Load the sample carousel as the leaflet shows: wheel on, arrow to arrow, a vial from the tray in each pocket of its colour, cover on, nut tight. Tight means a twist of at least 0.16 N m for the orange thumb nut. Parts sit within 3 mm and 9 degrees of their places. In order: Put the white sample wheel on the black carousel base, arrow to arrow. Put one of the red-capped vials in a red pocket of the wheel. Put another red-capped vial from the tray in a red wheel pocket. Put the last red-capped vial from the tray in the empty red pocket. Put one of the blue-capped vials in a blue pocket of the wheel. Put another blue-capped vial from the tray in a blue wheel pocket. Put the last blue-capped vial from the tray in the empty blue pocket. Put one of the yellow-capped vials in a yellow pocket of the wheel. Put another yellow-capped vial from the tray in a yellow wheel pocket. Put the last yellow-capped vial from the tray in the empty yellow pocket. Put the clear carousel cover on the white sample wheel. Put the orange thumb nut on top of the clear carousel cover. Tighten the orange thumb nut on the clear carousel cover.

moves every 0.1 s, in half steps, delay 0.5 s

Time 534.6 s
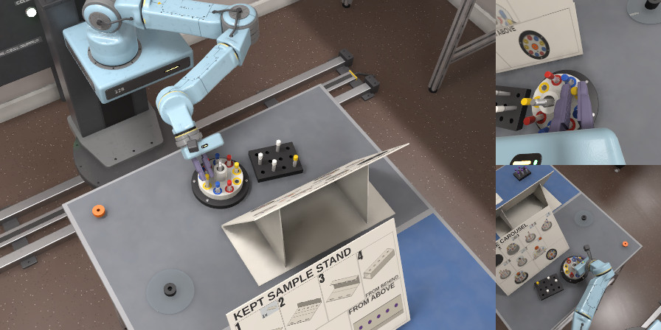C555 R485841476540560431414500450010e505807582

R500500500500500500514
R500500500500500500506
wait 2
R500494500e500500500
R498482499e500492500
R500462500e496474498
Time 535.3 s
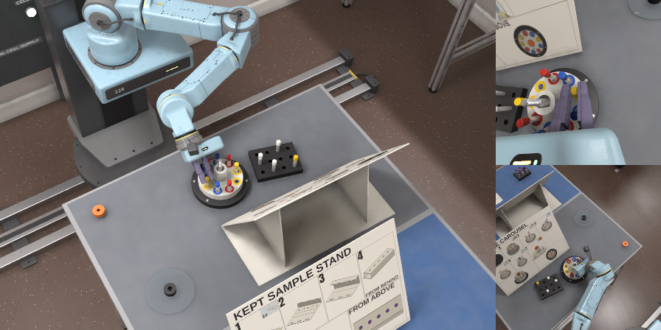C555 R485843476540560431414500450011e505808582

R506440502e497456507
R527438509e501458524
R555460519e508478544
R577482528e513502557
R588492532e515518563
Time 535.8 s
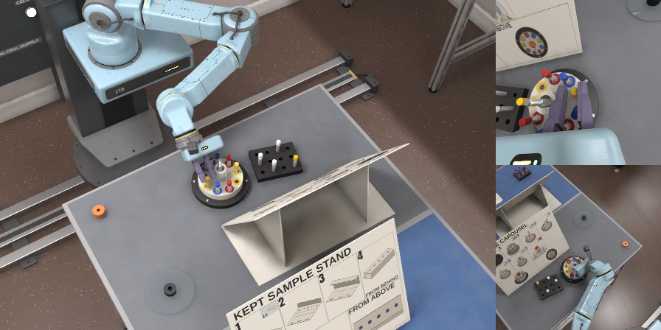C555 R484841476540560431414500450016e505807582

R595500533e513524562
R595508533e510528554
R593510532e508526553
R594514535e506528548
R592520534e504528543
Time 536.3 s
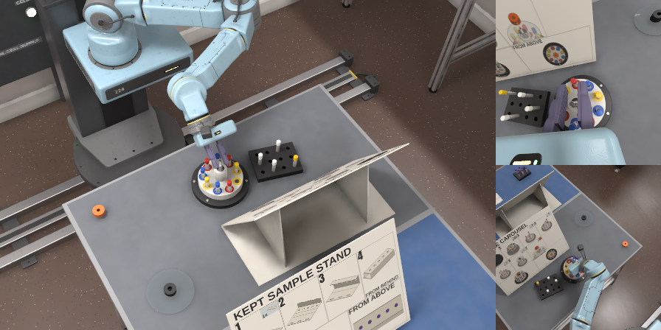C555 R495830480540560431414500450016e507801590

R591524531e502530536
R585526529e502530527
R570526525e501530518
R549524518
R522522509
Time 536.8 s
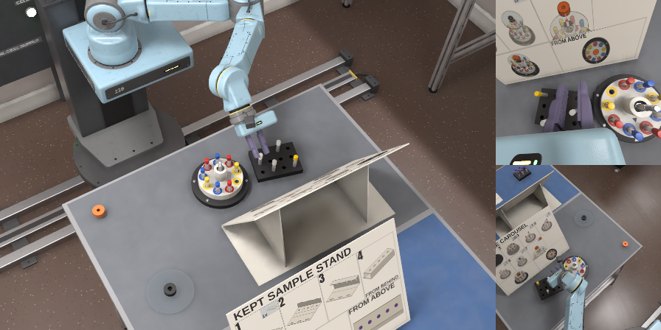C555 R521832489540560431414500450016e509808605

R506514502
R502508501
hold
hold
hold
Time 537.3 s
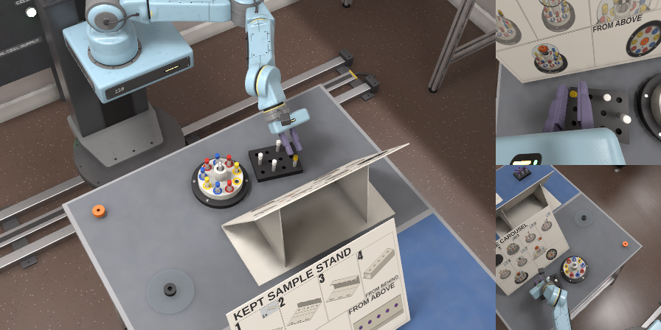C555 R542839497540560431413500450016e510815612

hold
R500508500
R502518501
R504524502500498500500
R504524502
R502518501
R502510501
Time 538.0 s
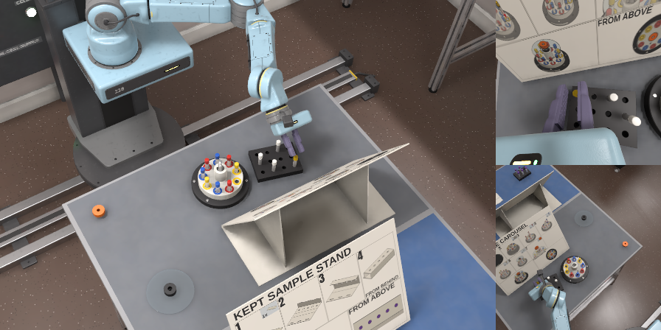C555 R543841497540560431414500450016e510817613

R502506501
hold
hold
R499500502500500500484
hold
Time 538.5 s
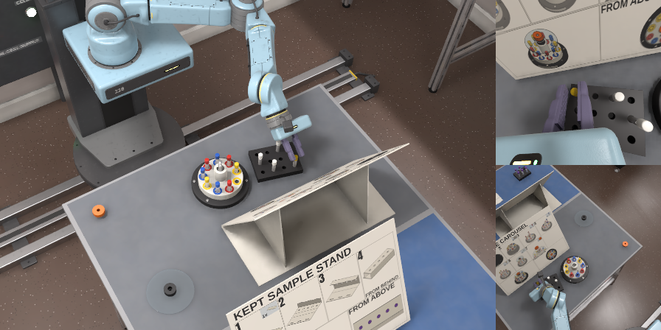C555 R543846497541560431414500449016e510820613

hold
hold
hold
hold
hold
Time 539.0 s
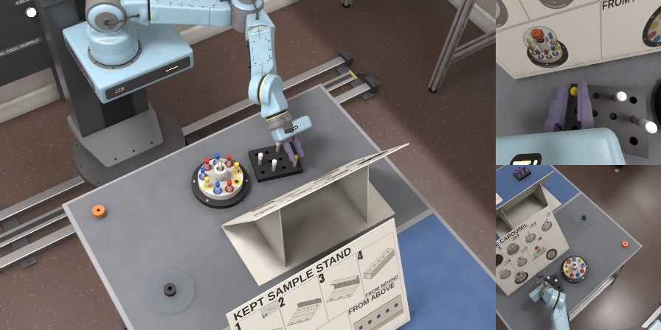C555 R543847498541560431414500449014e510821613

hold
R500486500
R500468500e501484498
R494444498e502466496
R486430492
R459438483500502500500
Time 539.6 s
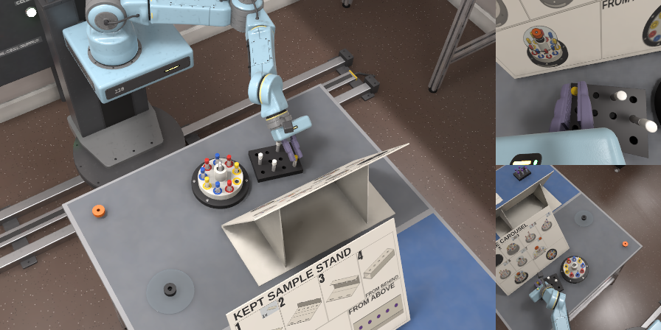C555 R543847498541560431414500449010e510821613

R432458472500504500500e498460480
R414476462500504500500e498474469
R408490460502504501500e498486462
R405502458500506500500
R405510458
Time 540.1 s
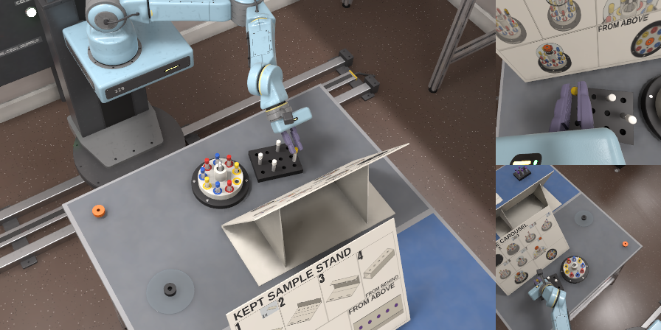C555 R542836497541560431414500449010e510813612

R418516464500504500500
R432516470e495502459
R459520483e497514471
R483520493
R494512498
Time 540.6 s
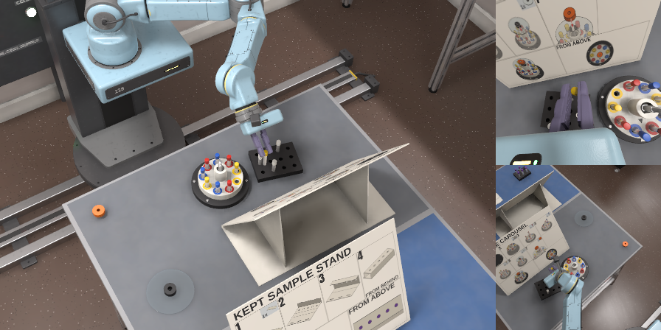C555 R519830487538560430412500453010e509806604

hold
R500502500
hold
hold
hold
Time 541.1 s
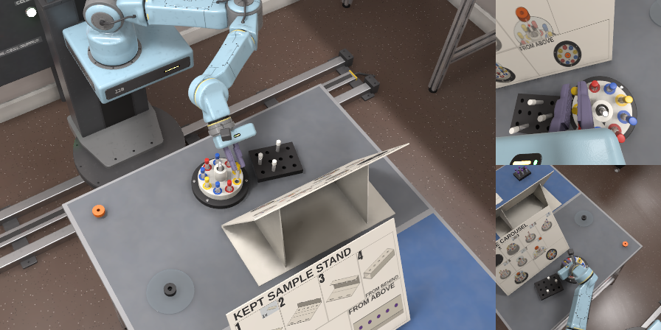C555 R504835481537560429411500454010e508807595

hold
R500510500
R502522501
R502530501
R499532502
R500526500
R500516500
